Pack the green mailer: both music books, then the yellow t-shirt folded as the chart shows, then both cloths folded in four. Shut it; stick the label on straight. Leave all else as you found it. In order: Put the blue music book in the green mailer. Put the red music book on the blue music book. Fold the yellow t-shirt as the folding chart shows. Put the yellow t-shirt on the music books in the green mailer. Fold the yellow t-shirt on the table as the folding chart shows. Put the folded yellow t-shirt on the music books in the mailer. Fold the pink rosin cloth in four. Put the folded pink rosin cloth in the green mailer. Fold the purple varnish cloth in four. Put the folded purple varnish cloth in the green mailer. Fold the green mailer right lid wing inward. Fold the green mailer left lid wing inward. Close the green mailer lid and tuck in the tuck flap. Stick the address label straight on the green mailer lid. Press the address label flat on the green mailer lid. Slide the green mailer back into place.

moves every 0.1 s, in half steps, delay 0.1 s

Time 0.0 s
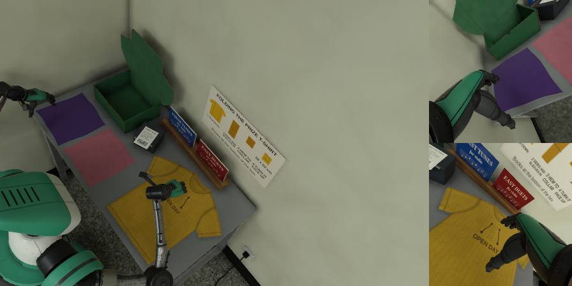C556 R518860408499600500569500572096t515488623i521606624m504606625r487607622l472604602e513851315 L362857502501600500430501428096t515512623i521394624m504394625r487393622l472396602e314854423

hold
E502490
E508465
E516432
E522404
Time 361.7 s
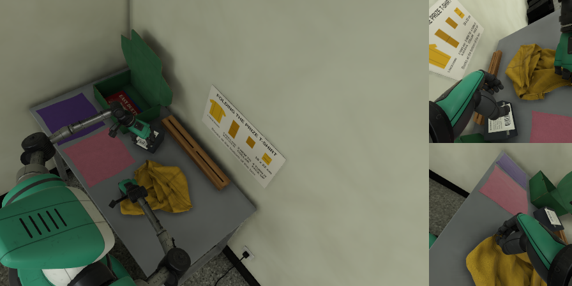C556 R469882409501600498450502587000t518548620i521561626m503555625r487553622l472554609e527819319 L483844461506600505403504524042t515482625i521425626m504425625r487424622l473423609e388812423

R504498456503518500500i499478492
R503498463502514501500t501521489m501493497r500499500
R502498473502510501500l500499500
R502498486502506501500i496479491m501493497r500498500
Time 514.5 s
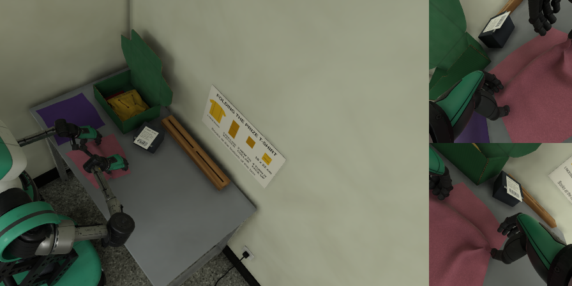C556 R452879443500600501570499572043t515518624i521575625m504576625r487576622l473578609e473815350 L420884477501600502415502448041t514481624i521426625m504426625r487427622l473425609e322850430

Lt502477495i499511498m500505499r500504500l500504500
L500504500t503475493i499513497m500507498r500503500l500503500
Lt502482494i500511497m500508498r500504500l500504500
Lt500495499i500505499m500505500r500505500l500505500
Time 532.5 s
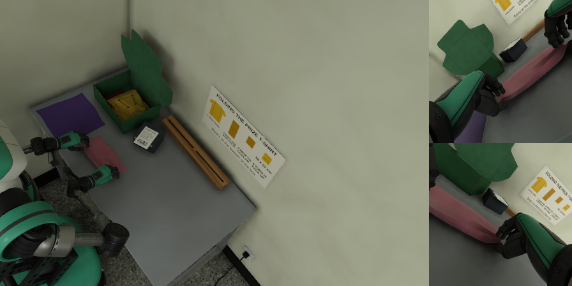C556 R448883437532589533563455563017t515531625i521562625m504563625r487563621l472564609e469824343 L413881472537589527427546450018t515470624i521438625m504437625r487437622l472435609e302843406

R502496501486500514500t500496500i500505500m500504500r500505500l500505500 L502494501489500517500t500503500i500496500m500496500r500496500l500496500
R502494501480500520500t500498500i500502500m500501500r500502500l500502500 L502494501485500524500
R502494501478500523500t500496500i500504500m500504500r500504500l500504500 L502496501482500527500t500503500i500496500m500496500r500497500l500497500
R500496500476500525500t500498500m500502500r500502500l500502500e512480508 L501496498482500527500r500498500
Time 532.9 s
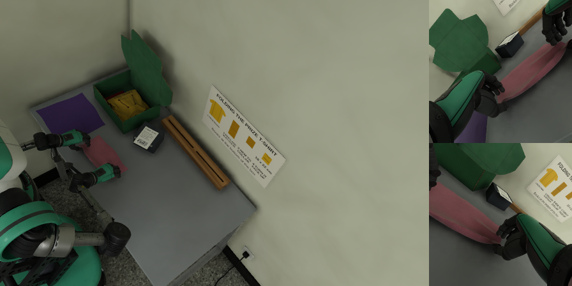C556 R448882437520596521568471568023t515527624i521566625m504566625r487567622l472569609e471822343 L413881471524596517421529446025t515473624i521434625m504433625r487433622l472431609e305845413

R497496497479500522500t500498500m500503500r500502500l500502500 L497496497484500525500r500498500l500498500
R493498496482498518500i500501500m500501500 L494496495483500523500
R488500490482496518500 L488500490485502521500
R482502484483496517500 L483502486487504521500
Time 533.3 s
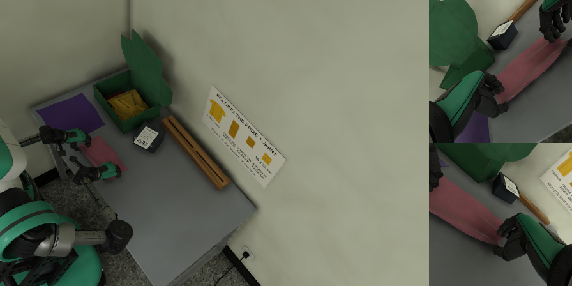C556 R446882435506600507570491571027t515526624i521568625m504568625r487569622l472571609e473819344 L411881470507600506418509444028t515474624i521432625m504432625r487431622l472429609e310847420

R479502482484494515500 L483502486489506519500
R477504481487492512500t500499500i500501500r500501500l500501500 L485500487490508515500t500501500l500499500
R480498483489490509500 L488498492492510512500
R483492486494486508500t500498500i500501500m500501500r500501500l500501500e511486493 L491492498495514509500t500502500i500499500m500499500r500499500l500499500
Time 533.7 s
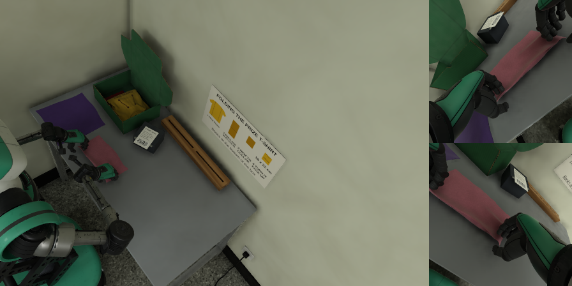C556 R440882431496600496565505576028t514525624i521569625m504568625r487569622l472571609e473818343 L407881467495600498414495450029t515475624i521432625m504432625r487431622l472429609e310847424

R488476487496478505500i500501500l500501500e518476489 L497478500496520505500l500499500
R490464487499472502500t501498500i500502500m500502500r500502500l500502500e520470483 L499464502499526502500t500502500i500498500m500498500r500498500l500498500
R494460492499468502500 L500460503499528502500
R495466496499468502500m500502500l500502500 L502464504499530502500i500498500m500498500r500498500
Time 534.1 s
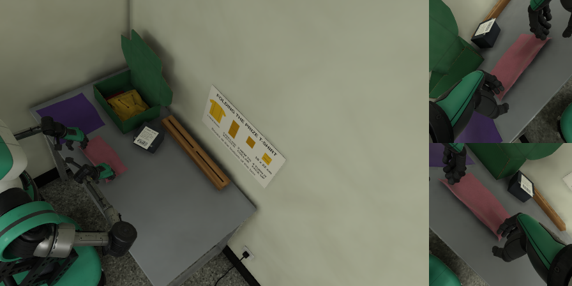C556 R439877429496600495551507586032t515523624i521570625m504570625r487571622l472573609e477813340 L407875467493600499407493464032t515477624i521430625m504430625r487429622l472427609e310845432

R497474500500470500500t500499500 L508472506500530500500t500501500l500499500
R497478503500470500500t500498500i500501500m500502500r500501500l500501500 L515476513498530499500t500502500i500498500m500498500l500499500
R500480506503468500500 L523480517498530499500i500499500m500499500r500499500l500499500
R499482507503468500500i500502500r500502500l500501500 L527480521498532499500i500499500m500499500r500499500l500498500
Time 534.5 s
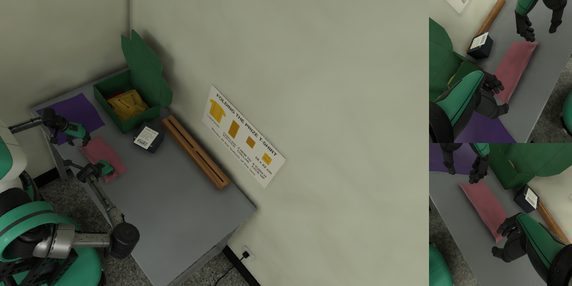C556 R438872429497600494530506595035t515522624i521571626m504572625r487572622l472574609e480808337 L409870469493600500401493485036t515478624i521428625m504428625r487428622l473426609e312842441

R499484507503470500500m500501500 L532482522500530497500m500499500
R499486507503472500500t500499500i500502500m500501500l500502500 L533482526500528497500t501501500i500499500r500498500
R499488507503474500500 L532486524500526497500i500499500m500499500l500499500
R498490506502478501500t500498500m500502500r500501500l500502500 L529488522500524497500t500502500i500498500m500498500l500499500
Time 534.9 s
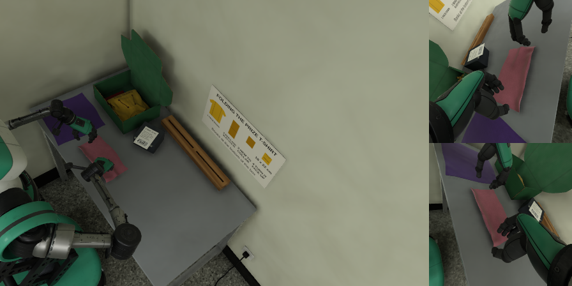C556 R438869431499600496510504599037t515521624i521574626m504573625r487574622l472576609e481805336 L416866474495600501400494506037t515479624i521427625m504427625r487426622l473424609e319840450

R498492506502482501500i500501500m500501500e506482502 L523490517500518497500l500499500
R497492503501488498500 L515492510500512497500m500499500
R499496502500494500500 L509496505
hold
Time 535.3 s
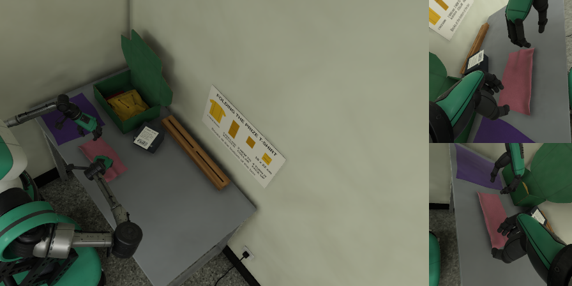C556 R438867432499600496500504600040t515519624i521574626m504574625r487574622l472577609e482802337 L420865477496600501401496516040t515480624i521426625m504425625r487425622l473424609e323839453

L500498500500500500500
hold
hold
R498500506501494498500 L510500501500504500500
R494502513503488497500 L521502500500510500500
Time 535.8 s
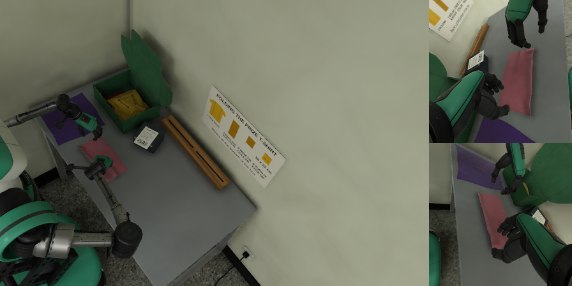C556 R437867432499600497499503600040t515519624i521574626m504574625r487574622l472577609e482802337 L420865477496600501402496517040t515481624i521426625m504425625r487425622l473424609e324839453

R490504521503482497500 L533504499498518499500
R488504527503478497500 L540504500498522499500
R485504530504476498500 L547506501498524499500
R484504534505472497500 L551506499500526497500
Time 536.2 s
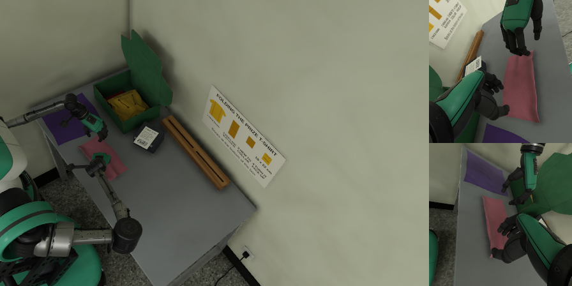C556 R435868437502600499484501599040t515519624i521574626m504574625r487574622l472577609e481802342 L428866477497600501405496531040t515481624i521426625m504425625r487425622l473424609e333839456

R484506534505470497500 L551506496500528497500
R483506535505470497500 L548508493500530497500
R483508535504472498500 L542508491498528496500
R486510535503472497500 L536510489498526496500
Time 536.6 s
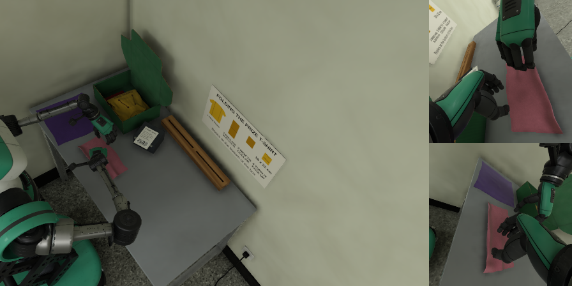C556 R432870445504600503463499593040t515519624i521574626m504574625r487574622l472577609e480801349 L438868476499600501414498550040t515481624i521426625m504425625r487425622l473424609e344837459

R486514535504472495500 L528516482498524499500
R487518534505474497500 L522524477498524499500
R487526531504476498500e484502537 L517532477498522499500
R488532527503478500500 L515538479498520499500
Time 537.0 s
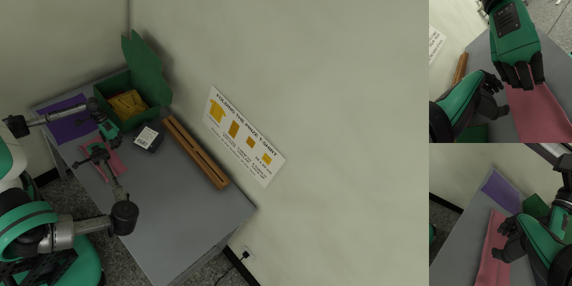C556 R429874452505600506446497584040t515519624i521574626m504574625r487574622l472577609e477801357 L444872472500600500424500564040t515481624i521426625m504425625r487425622l473424609e351836458

R493530518501486498500 L509536487498512499500
R498530506 L502532494
R498526499 L498528499
R498526499 L498526499
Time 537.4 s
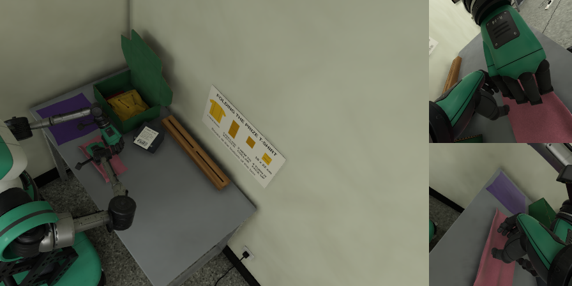C556 R428880454505600507441498581040t515519624i521574626m504574625r487574622l472577609e474804360 L445880470500600499427501568040t515481624i521426625m504425625r487425622l473424609e353837457

R500524500 L498524499
R500522500 L499522502
R500516500 L500516500
R500512500 L500510500
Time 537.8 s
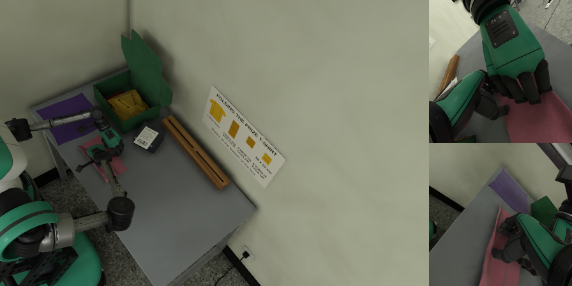C556 R428885454505600507441497581039t515520624i521574626m504574625r487574622l472577609e473806361 L445884470500600499427501568040t515481624i521426625m504426625r487425622l473424609e353838456

hold
R501506498 L500506500
L500506500500500500500
hold
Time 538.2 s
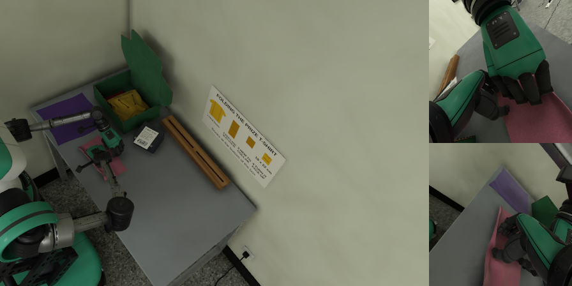C556 R428885454505600507441497581039t514520624i521574626m504574625r487574622l472577609e473806361 L445884470501600499427501568040t515481624i521426625m504426625r487425622l473424609e353838456

Rt501499501
Lt501500500
Rt502498501
R501506498
Li499499500
Rt502498500
R501504498 L500504500
Rt501502500i500498500m500499500r500495500l500495500 Lt500499500i500499500r500504500l500504500
R501506498t501508499i500495499m500497499r500494500l500493500 Lt501491499i500504500m500502500r500505500l500505500
Rt501514498i500493499m500496499 Lt501483497i500508499m500504499
Rt502516497i500492499m500496499r500497500 Lt502477495i500512498m500506499r500503500l500503500
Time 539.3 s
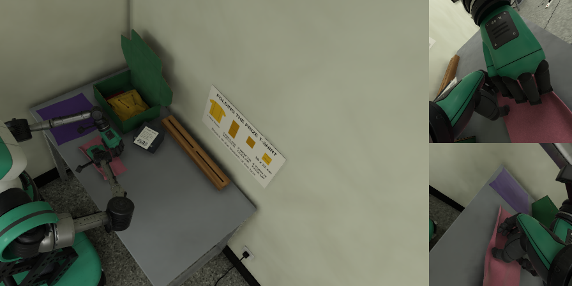C556 R428885454505600507441498581030t514525624i521570625m504572625r487569622l472571609e473806361 L445884470501600499427501568031t515474623i521429625m504428625r487430622l473428609e353838456

Rt502519495i500490498m500494499r500498500l500498500 L499506502t502476492i500514497m500508498r500504500l500504500
Rt502515496i500491498m500494499r500497500l500497500 Lt501485495m500507499r500505500l500505500
Rt501506499i500494499r500496500l500496500 Lt500497500i500505500r500505500l500505500
R500504500t500499501i500497500m500497500r500496500l500496500 Lt499505503i500501501m500502501r500505500l500505500
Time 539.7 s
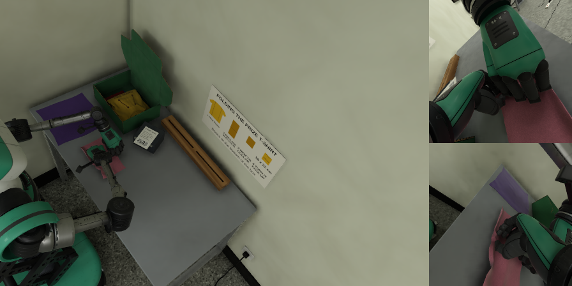C556 R428886454505600507441497581008t516541620i521563624m504566624r487566622l472568609e473807361 L445884470501600499427501568003t517455618i521439623m504436623r487434622l473432609e353838456

R500504500t499495502i500500501r500496500l500496500 L499504502t499508504i500500501r500504500l500504500
Rt499494502i500501501r500496500l500496500 Lt499508503r500504500l500504500
R501506498t500495502m500500501 Lt499506503i500499501m500500501l500503500
Rt500495502i500502501 Lt500505502i500498501r500502500
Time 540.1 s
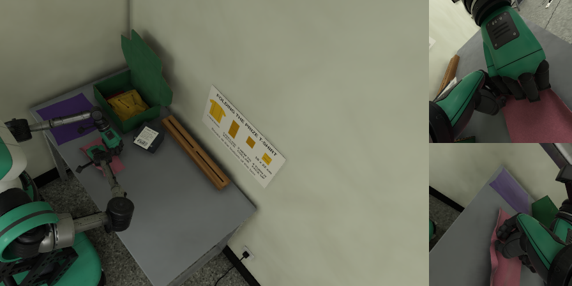C556 R427886454505600507441497581011t515537622i521562624m504564624r487561622l472563609e473807361 L445884470501600499427501568009t516462622i521440624m504437624r487439622l473438609e353838456

L499506502t500504501
Rt500494502i500503501r500502500l500502500 Lt500505501i500497501m500499501r500498500l500498500
Rt500492502i500504501m500501500r500505500l500505500 Lt500507501i500496501m500498500r500494500l500494500
Rt500491502r500506500l500506500 L499506502t500507501i500495501m500497500r500493500l500493500
R501506498t500490502i501504501 Lt500507501i500494501
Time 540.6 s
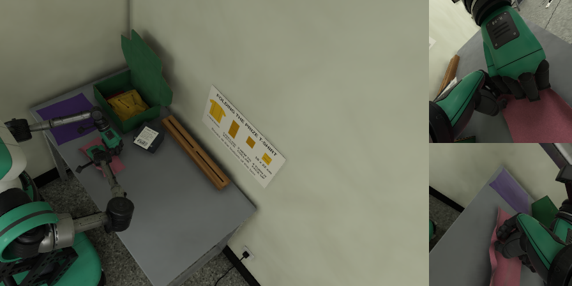C556 R427885454505600508441497581013t515536623i520562625m504565625r487564622l472566609e473807361 L445884470501600499427501568015t515467623i521439624m504436625r487437622l473435609e353838456

Rt500490502i501504501 Lt500506501m500497501
Rt500496501i500502500r500496500l500496500 L500506500t500501501i500498501m500499501r500504500l500504500
Rt501503500i500498500m500499500r500494500l500494500 L500504500t501492499i500503500m500501500r500506500l500506500
R503506500t501509498i500495499m500497499 Lt501484496i500507498m500504499
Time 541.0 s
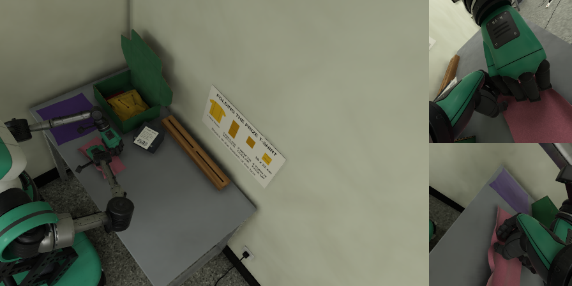C556 R427885454505600507441497581017t515533623i521564625m504565625r487565622l472566609e473807361 L445884470501600499427501568020t515470624i521436625m504434625r487436622l473434609e353838456

Rt502514496i500492498m500496499 Lt502480493i500509497m500505498
Rt502519493i500489497m501495498r500498500l500499500 L499506502t502478491i500512496m500507498r500502500l500502500
R501504498t502519492i499489496m501494498l500498500 Lt502485493
Rt502515494r500498500 Lt502487494r500502500l500502500
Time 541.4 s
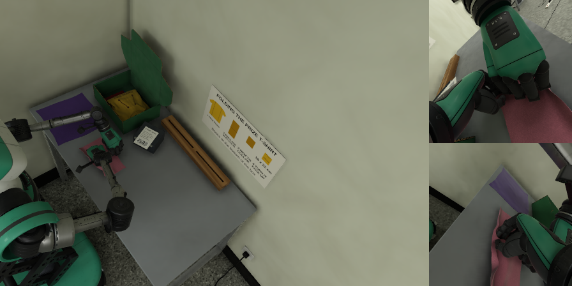C556 R428885454505600507441497581002t515543621i521561624m504561624r487560622l472562609e473807361 L445884470501600499427501568000t516456620i521441624m504440623r487440622l473438609e353838456

Rt502509496i499491497 Lt501488495l500502500
Rt503515493i500487496m500496499r500498500l500498500 L500506500t502482492i499514496m501505499r500502500
R500506500t503516492i500486495m500495499 Lt502482491i499514495
Rt504517491i499485494r500498500 Lt503480490i499515495m500505498r500502500l500502500
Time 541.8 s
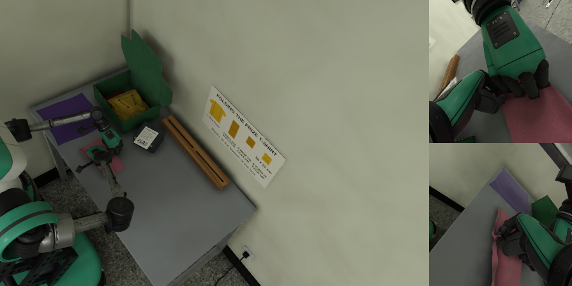C556 R428885454505600507441497581000t515547620i521560624m505559623r487558622l472560609e473807361 L445884470501600499427501568000t516456621i521441624m504442623r487442622l473440609e353838456

R501506498t503518490i499484494m500494498r500498500l500498500 Lt503479489i499516494m500506498r500502500
L499506502l500502500
Lt503478489r500502500
Rt504519491i499483494m500494498r500499500 Li499517494l500501500
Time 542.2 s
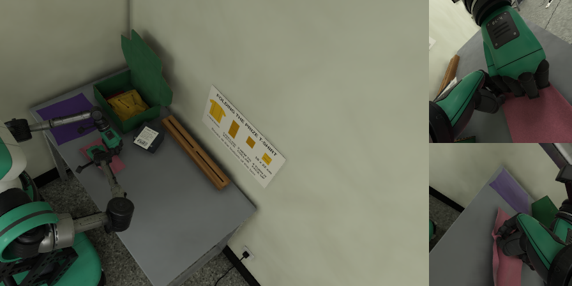C556 R428885454505600508441497581000t515547620i521560625m504558624r487556622l472558609e473807361 L445884470501600499427501568000t516455621i521441625m504443624r487444622l473443609e353838456

Ll500501500
Rt504519490r500499500l501499500 Lt503478489m500506498l500501500
Rt504520489i500482493m500493497r500498500l501498500 Lt503477488i499518493r500501500l500501500
Ll500501500
Rm501493497l500499500 Lt503476488i500519493m500506497l500501500
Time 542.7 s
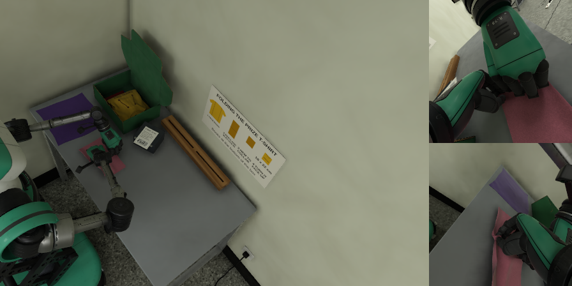C556 R428885454505600508441497581000t515548620i521559625m504557624r487555622l473556609e473807361 L445884470501600499427501568000t515455621i520441625m504444624r487446622l473444609e353838456

R500504500t504521489 L500502503r500501499
R501498498 L500496503m501506497l500501500
R500492497 L500490503m501506497r500501500l500501500
R500484497i499481493r500499500 L500482503t503477488i498520492m501506498r500501500
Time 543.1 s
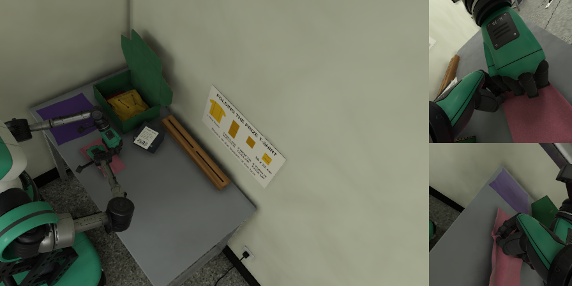C556 R428885454505600507441497581000t516548620i521560625m504557624r487554622l473556609e473806360 L445883470501600499427501568000t516454621i522441626m504445624r487447621l473445609e353838456

R498476499m500493497l500499500 L500474503l500501500
R500474500 L502472501
R500470500i497481492m500493497 L502468501502500501500t503477488m500507497r500501500l500501500
R500466500497500500500r500499499 L500466500
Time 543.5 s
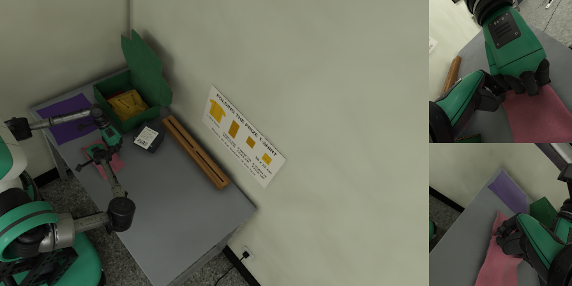C556 R428880454505600507441497581000t516548621i523559626m504556624r487554622l473555609e474804360 L445879470501600499427501568000t517453621i525442626m504445624r487448621l473446609e353837457

R500468500t503521488 L500468500502500501500i495520492l500501500
R497474500498500499500 L500474500t502477487m501507497r500501500
R498484499 L500484500l500501500
R500492500 Lt502476487r500501500
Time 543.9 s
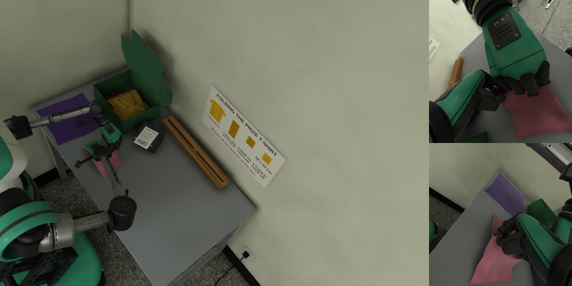C556 R428874454506600506441499581000t516548620i523559626m504556624r487553621l473555609e475801360 L445872470500600500427500568000t517453621i526442626m504446624r487449621l473447609e353836459

L501498498
hold
R498500499 L500500500
hold
R500496500 L500496500i494520491m500508496
R502486501 L502486501
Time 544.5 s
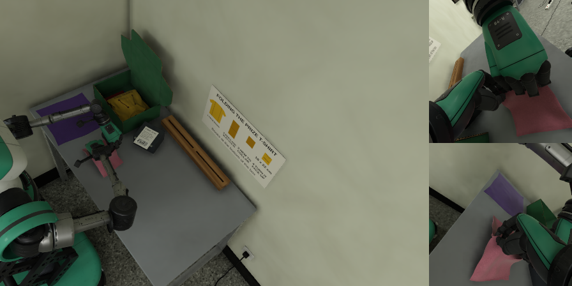C556 R428874454506600506441499581000t516548620i523559626m504556624r487553621l473555609e475801360 L445872470500600500427500568000t517452622i526442626m505445624r487450621l473447609e353836459

R503474503 L503474503
R503464503501500498500e507476501 L506462502503500500500i496521491
R505456504 L507454504m501507497
R505450504501500498500 L509450505503500497500i499522491
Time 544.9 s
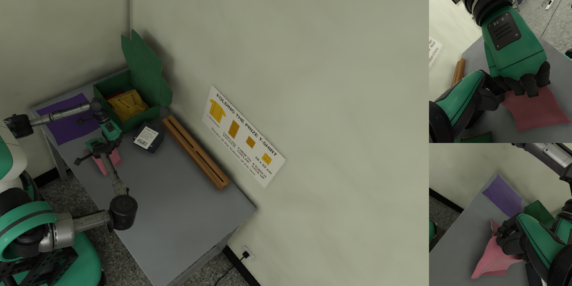C556 R429868455507600507441498581000t516548620i522559626m504556624r487554622l473555609e477797360 L446866471500600501427499568000t513452621i518441626m504446624r487450621l473447609e354834460

R505446504501500498500m501493497 L508446506
R508446506 L509446508503500497500
R508446509501500498500 L511446509
R511448512503500497500 L514446512504500498500
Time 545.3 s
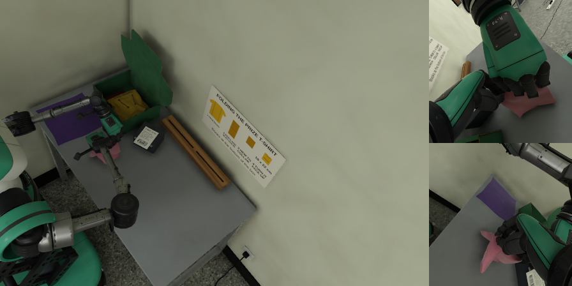C556 R430858456508599507441498581000t516548620i522559626m504556624r487554622l473555609e478793359 L447856472502600503427499569000t514452621i518440627m504445625r487450621l473447609e357831463

R514446517504500498500 L517444517506500500500
R520444523507500501500 L522444524507500498500
R524444528509498502500e500478503 L525444529508498499500
R525448532510498501500 L527446533510498501500
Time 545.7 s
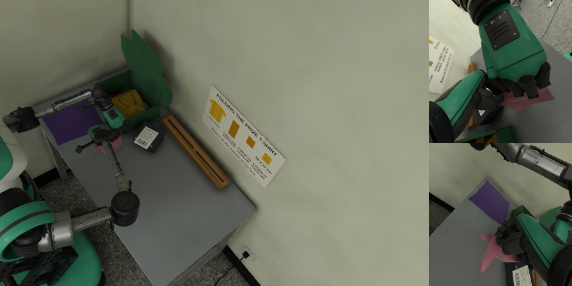C556 R434846460508599512441495581000t516548621i522559626m504556624r487554622l473555609e478789360 L451844476502600506427497569000t514452621i518440627m504445625r487450621l473447609e363825466

R524452534510498501500 L527450536510500501500
R521460534509500502500 L525460535509500502500
R520466535509500502500 L524466536509500502500
R519472540507500501500 L520472541509498502500
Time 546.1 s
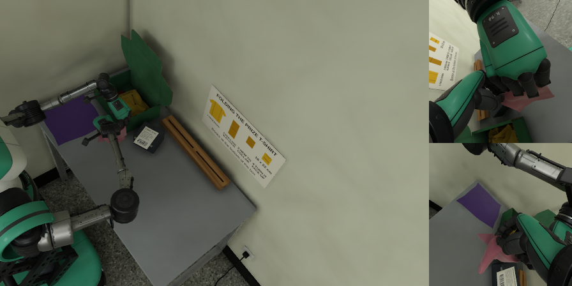C556 R439837468507598518440490580000t516548621i522559626m504556624r487554622l473555609e477787362 L456835483501599513427492568000t514452621i518440627m504445625r487450621l473447609e370816468

R515476544508498499500r501499500 L516476546510498501500
R513478550510498501500 L513478550508498499500
R511482549510498501500 L511480552507500501500
R509484547507500501500 L511482549507500501500
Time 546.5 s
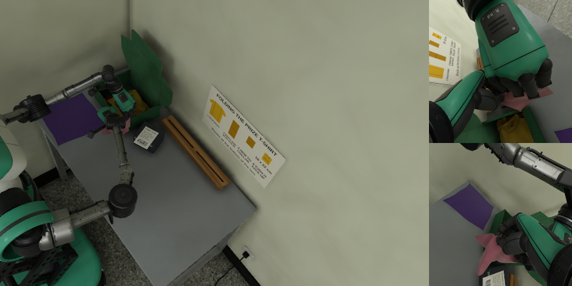C556 R442832478506597524439485578000t516548621i522559626m504556624r488553622l473555609e474788368 L459830493500598518426488567000t514452621i518440627m504445625r487450621l473447609e375808470

R507486541506500500500 L509484542507500501500
R505488531506500500500 L506488534507498501500
R503494521 L505492522
L502496510503500500500
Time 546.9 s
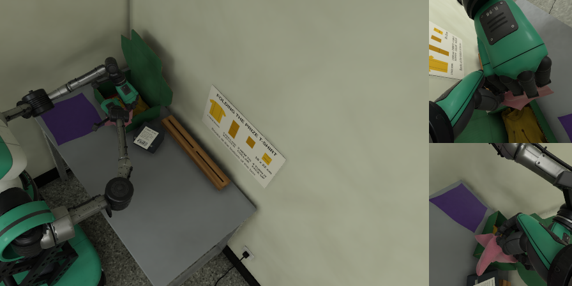C556 R444829486506596528439481577000t516548621i522559626m504556624r488553622l473555609e470788373 L460827501498598522426484566000t514452621i518440627m504445625r487450621l473447609e378803471

hold
L500500500
R498500499
hold
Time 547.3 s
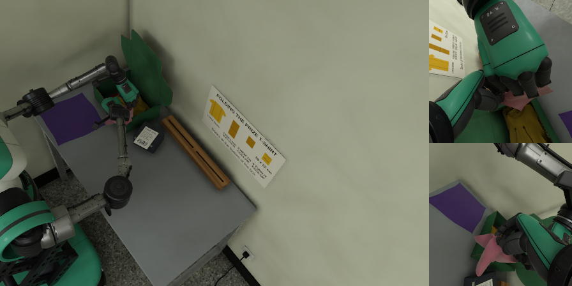C556 R444829486506596528439481577000t516548621i522559626m504556624r488553622l473555609e470788373 L460827502498597523427484566000t514452621i518440627m504445625r487450621l473447609e378802471

hold
hold
hold
hold
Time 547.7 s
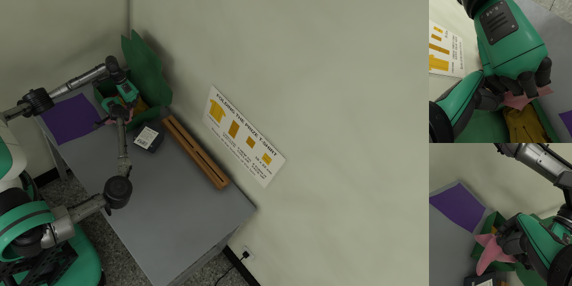C556 R444829487506596528439481577000t516548621i522559626m504556624r488553622l473555609e470788373 L460827502498597523427484566000t514452621i518440627m504445625r487450621l473447609e378802471

hold
hold
hold
hold
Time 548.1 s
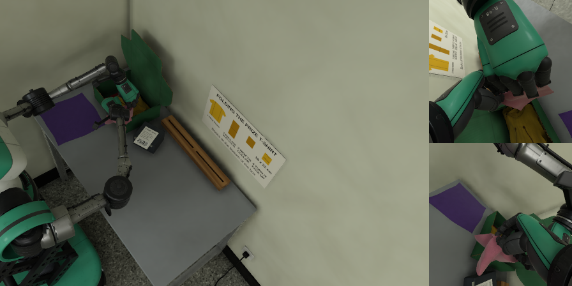C556 R444829487506596528439481577000t516548621i522559626m504556624r488553622l473555609e470788373 L460827502498597523427484566000t514452621i518440627m504445625r487450621l473447609e378802471

hold
hold
hold
hold
R502500491497500497500 L504500493498500496500
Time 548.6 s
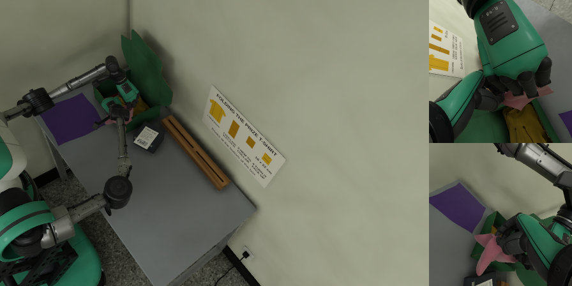C556 R444829487506596528439481577000t516548621i522559626m504556624r488553622l473555609e470788373 L460827502498597523427484566000t514452621i518440627m504445625r487450621l473447609e378802471

R507502485494502495500 L509500487494502492500
R511504481491504492500e508478494 L511500481492502488500
R514504475488504490500 L515500473490502487500
R516504469485506487500 L517502470489504482500
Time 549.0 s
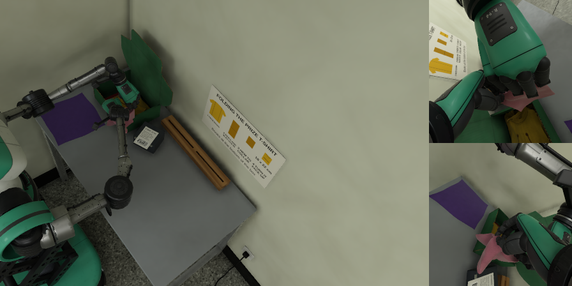C556 R446830483512597522440489579000t516548620i522559626m504556624r488553622l473555609e471785372 L463827498506598518426492567000t514452621i518440627m504445625r487450621l473447609e377806470

R519504466482506484500 L520500467486504480500
R520506464482506484500 L520504464486504480500
R520504464482506484500 L520502464486504480500
R520506464482506484500 L519502466486504480500
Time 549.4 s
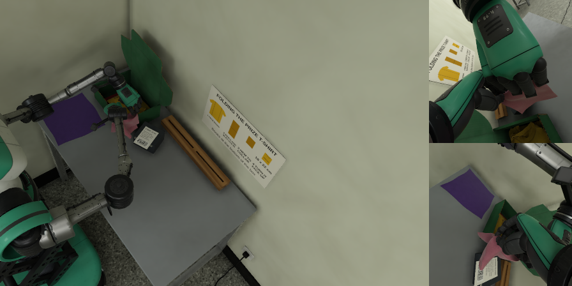C556 R451831476523597510443505582000t516548620i522559626m504556624r488553622l473555609e473780370 L467827491519598508429509570000t514452621i518440627m504445625r487450621l473447609e376811468

R517506467482506484500 L519502466486504480500
R516506472483506486500 L519502469487504481500
R514504475486504488500 L515502473489504482500
R511504478489504491500 L511500481492502488500
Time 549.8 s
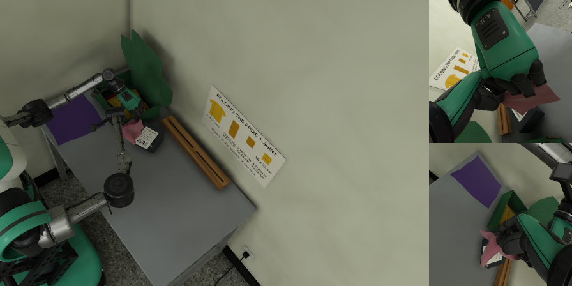C556 R455832469533595499447519582000t516548620i522559626m504556624r488553622l473555609e473777370 L472828485532595499433524570000t514452621i518440627m504445625r487450621l473447609e375816465

R509504484492504494500 L507500485494502492500
R505502491495502496500 L505498491
L503500497498500496500
R498500499
